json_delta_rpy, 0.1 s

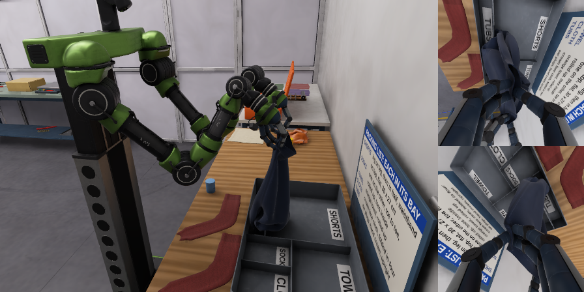R 634 -62 433, 34 10 -94, -83 50 -25, 0, tips 0 -8 146, 12 10 147, -12 6 146. L 634 54 433, 19 -33 -93, 98 2 19, 0, tips 0 11 144, 12 -7 145, -12 -4 146. Base. Camera 662 -968 849, -23 88 -42, 97 23 -5

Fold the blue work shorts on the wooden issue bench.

{"right": {"position": {"x": 8.8, "y": 0.3, "z": -8.7}, "rotation": {"roll": 0.2, "pitch": 1.3, "yaw": 0.2}}, "left": {"position": {"x": 8.6, "y": 0.5, "z": -8.7}, "rotation": {"roll": 0.7, "pitch": 1.0, "yaw": 0.1}}}
